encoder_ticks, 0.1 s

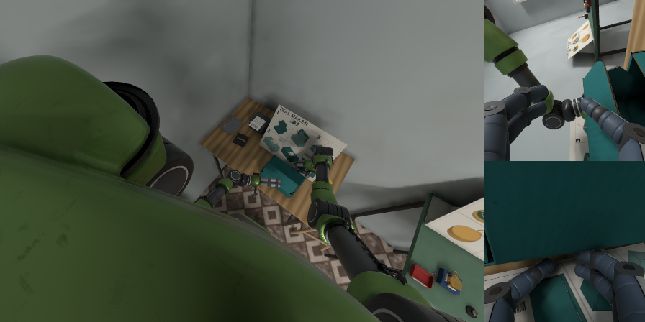R joints -13 27 48 -9 -80 -75, 575 -55 56, -5 50 -87, 3 87 49, 23, tips 0 -21 145, 12 19 147, -12 19 147. L joints -3 -22 89 74 -46 -117, 385 5 181, 38 -90 19, 36 -5 -93, 39, tips 0 29 146, 12 -28 147, -12 -28 147. Torso joints 791. Base. Camera 83 33 974, 35 22 -91, 53 -85 0
1902,2351,2589,1941,1137,1192,23,0,-21,145,12,19,147,-12,19,147,2011,1796,3064,2891,1523,721,39,0,29,146,12,-28,147,-12,-28,147,791,0,0,2048

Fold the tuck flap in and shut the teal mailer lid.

1901,2349,2590,1940,1137,1192,24,0,-21,145,12,21,148,-12,20,147,2006,1863,2962,2951,1539,636,41,0,31,145,12,-28,147,-12,-27,147,791,0,0,2048
